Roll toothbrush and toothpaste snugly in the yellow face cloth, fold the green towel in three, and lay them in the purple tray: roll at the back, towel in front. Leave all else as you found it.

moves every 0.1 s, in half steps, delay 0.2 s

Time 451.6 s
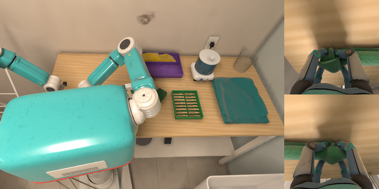C557 R441745378499600500562501422023t500481622i517500623m500517623r481500623e493654410 L398745383501600500578500563018t500514621i512500622m500483622r471500621e351636377

R504498499 L494496499
R504490499 L494488499
R504478499502500499500 L494476499501500502500
R503462498503500498500 L496462498504500502500
R503452498506500498500 L496450498506500501500t500480488
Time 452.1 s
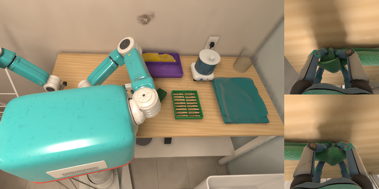C557 R441745378499600500563500422019t500483621i516500622m500516622r483500622e493653410 L398745383501600500578500563018t500514621i512500622m500483622r471500621e351636377

R503448498506500498500 L499446498506500501500
R503450498504500499500 L499448498
R503462498504500499500 L499460498503498500500i469500477
R503476498 L497474500
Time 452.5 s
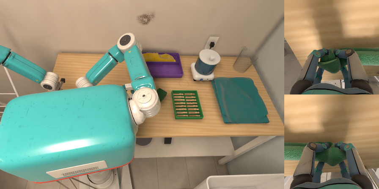C557 R441736378500600503563502422019t500483621i516500622m500516622r483500622e493647411 L399735383501600503578497562018t500514621i512500622m500483622r472500621e350628375

R502486499 L496486498501500502500
hold
L497496500
hold
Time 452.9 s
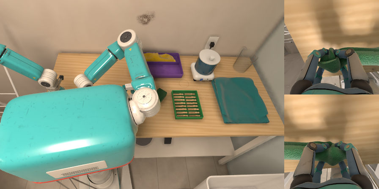C557 R440730378500600505563504422019t500483621i516500622m500516622r483500622e494643410 L399730383501600505578496562018t500514621i512500623m500483622r472500621e348624373

R503494500 L497494500
R505484504502498499500e502482499 L500484500501498502500e503486498
R508470507503496500500 L501468502503496500500e501472492
R510448513504494499500 L505446504504492499500e499458483
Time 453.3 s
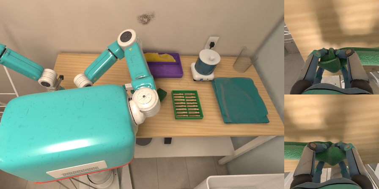C557 R441730378500600505563504422019t500483621i516500622m500516622r483500622e494643410 L399729383501600505578496563018t500514621i512500623m500483622r472500621e349624373

R512428519506490501500 L508426504506488501500
R514410525507486500500 L510410507507486502500
R515400529507486500500 L513400507507486502500
R515396529507486500500 L513396507506486501500
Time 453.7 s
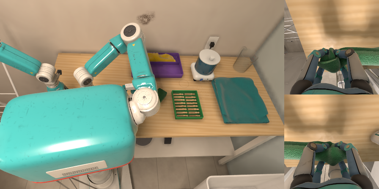C557 R442718382499600508567506426019t500484621i516500622m500516622r483500622e497634410 L400718384500600508574494567017t500514621i512500623m500484622r472500621e349616370

R515398529507484500500 L513394507506486501500e497438457
R515398529508484501500 L513396507507484500500i468500477e500440454
R515398529508486501500 L514396509508484501500
R515398529507486500500 L514396509507484502500m500529481
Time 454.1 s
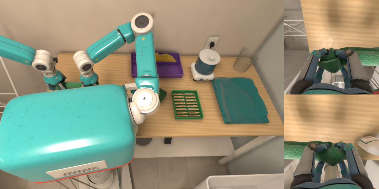C557 R445697389498599513575510434018t500484621i516500622m500516622r483500622e507620408 L403696386499599513567491574017t500514621i512500623m500484622r473500620e348603362

R513402527507486500500e542452473 L513400507506486501500
R511412524507486500500 L512412506506488501500
R510428520507488500500 L508426504506488501500t500480488r518500492
R508448514504492499500 L507446502
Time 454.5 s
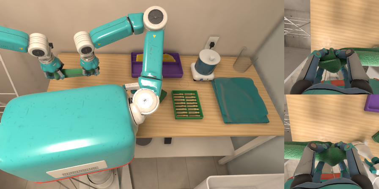C557 R448676395496598518581513443018t500484621i516500622m500515622r483500622e518609402 L407675388497598518558487580017t500514621i512500623m500484622r473500620e348593353

R504468509503496500500 L504466502501496502500
hold
R501496502 L499494498500498500500
hold
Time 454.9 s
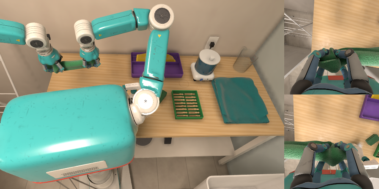C557 R449666398495598520584515447018t500484621i516500622m500515622r483500622e522605399 L408666389496598520555485582017t500514621i512500623m500484622r473500620e349589349

hold
B499500500
B494500501
B485500502
B476500503
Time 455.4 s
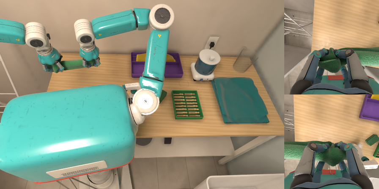C557 R449666398495598520584515447018t500484621i516500622m500515622r483500622e522605399 L408665389496598520554485583017t500514621i512500623m500484622r473500620e349589349

B467500504
B459500506
B451500507
R502500496 Li468500476 B444500508
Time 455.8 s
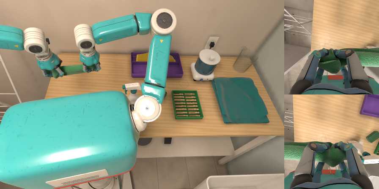C557 R451666389495598520584515448018t500484621i516500622m500515622r483500622e524605390 L410666380496598520554485583017t500514621i512500623m500484622r473500620e351589338

B439500509
B436500509
Lt500480488r518500492 B432500510
B430500511
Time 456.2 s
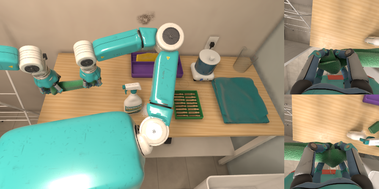C557 R455666366495598520585515449018t500484621i516500622m500515622r483500622e528605368 L414665356496598520553485584016t500514621i512500623m500484622r473500620e356589314

B431500511
B433500512
Lm500530481 B435500512
B439500512
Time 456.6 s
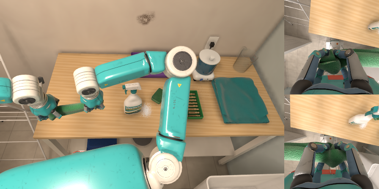C557 R461666337494598520586515451018t500484621i516500622m500515622r483500622e534605340 L421665326495598520551485585016t500514622i512500623m500484622r473500620e363589283

B445500512
Lt500479488 B451500512
B458500512
Li467500476m500530480r519500492 B467500511
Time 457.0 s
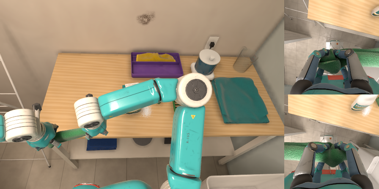C557 R466666314494598520586515452017t500484621i516500622m500515622r483500622e540605316 L426665303495598520550485585016t500514622i512500623m500484622r473500620e369589256

Lt500479487i467500475 B476500510
B485500509
Lm500531480
B499501500
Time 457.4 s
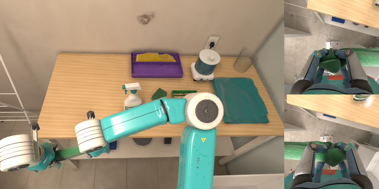C557 R470666296494598520587515453017t500485621i516500622m500515622r483500622e543605303 L430665285495598520549485586016t500513622i512500624m500484622r474500621e373589241

B501501490
Li466500475m500531479 B503501478
R503500498 Lr519500491 B504501466
Lt500478487 B504500457
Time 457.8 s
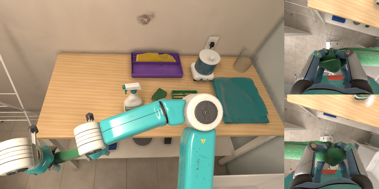C557 R470666296494598519587515453017t500485621i516500622m500515622r483500622e543605302 L430665284495598520548485586016t500513622i512500624m500484622r474500621e374589239

B504499451
L498500501i466500474 B505497445
R503502500 Lr520500491 B507496441
L500498500 B507494437
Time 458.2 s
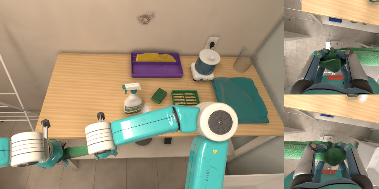C557 R478666296496598520582515444018t500484621i516500622m500515622r483500621e552605295 L437665289497598520557485581016t500513622i512500624m500484623r474500621e376589251

Lm500531479 B507492433
B508490431
R502500499 B509487432
B508485433
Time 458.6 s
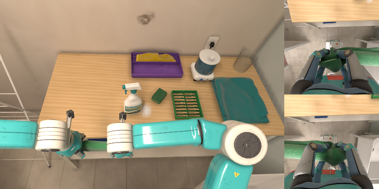C557 R494666296500598521569515429018t500484621i516500622m500515622r484500621e565605280 L452665298501598521572485568016t500513623i511500624m500484623r474500621e385589272

B508483433
B509481429
L499500498 B510478430
B511475437
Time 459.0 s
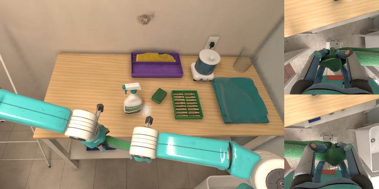C557 R509666294504598520553515417018t500484621i516500622m500515622r484500621e577605260 L469665304505598520584485552015t500513623i511500624m500485622r474500621e400589296

B512473436
Lt500477486 B512471442
B512469447
Li465500474m500531479 B511467451
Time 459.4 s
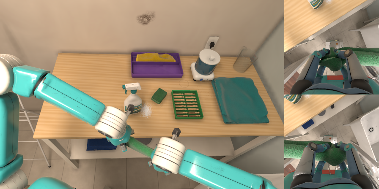C557 R527666286509598518530515406018t500484621i515500622m500515622r484500621e584605236 L490665306510598518595485529015t500513623i511500624m500485622r474500621e422589316

B510465456
B510463462
Li465500473 B509461468
B507459475
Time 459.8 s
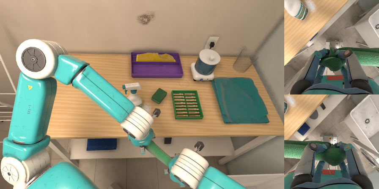C557 R541666277513598516509515402018t500484621i515500622m500515622r485500621e586605217 L509665304514598515599485508015t500513623i511500624m500485623r474500621e444589329

B506458483
B505456491
B503455499
Ri471500480 B501454506
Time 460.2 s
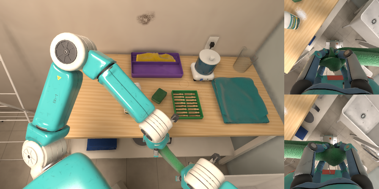C557 R551666269515598514493515401018t500484621i515500622m500515622r485500621e585605205 L524665301516598513599485491015t500513623i511500624m500485623r474500621e460589335

B501454507
B504455509
L497498500 B512455521
B522455543
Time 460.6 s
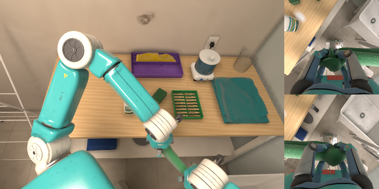C557 R552666269516598513492515401018t500484621i515500622m500515622r485500621e586605204 L526665302516598513598485490014t500513623i511500624m500485623r474500621e463589336

R506504508 B532457562
L499502508 B539458576
R500502503500500500500 B546461587
R500500500 L496498501r520500491 B553465594
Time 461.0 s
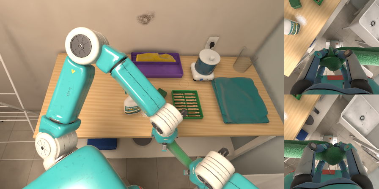C557 R558666277515598514494515401018t500484621i515500622m500515622r485500621e594605213 L531665309516598513599485493014t500513623i511500624m500485623r474500621e467589342

L498500504500500500500 B558469601
L498500507 B563472607
B565475610
B565479608
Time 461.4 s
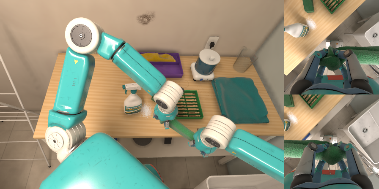C557 R564666301513598517510515402017t500484621i515500622m500515622r485500621e612605249 L532665328514598516599485507015t500513623i511500624m500485623r475500621e463589353

Lm500532478 B565483604
B564487601
R498502501 L495500504t500477485i465500473 B561490598
B555492592
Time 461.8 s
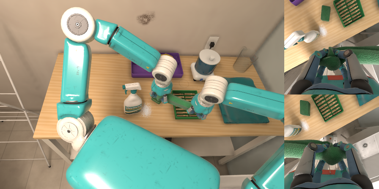C557 R567666341508598519535515407017t500485621i515500622m500515622r484500621e625605297 L529665359509598519593485532015t500513623i511500624m500485623r476500620e457589364

B550495582
B544498572
B535499559
B524501542
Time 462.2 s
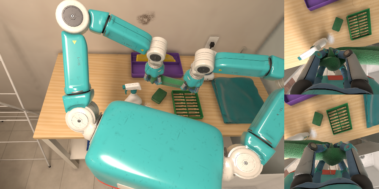C557 R562666371504598520552515416016t500485620i516500622m500515622r484500621e628605339 L521665381506598520585485550015t500513623i511500624m500485623r476500620e450589371

L498496494 B514502525
R501496489502500499500 L499494488501500502500
R503498490 L498496491
hold
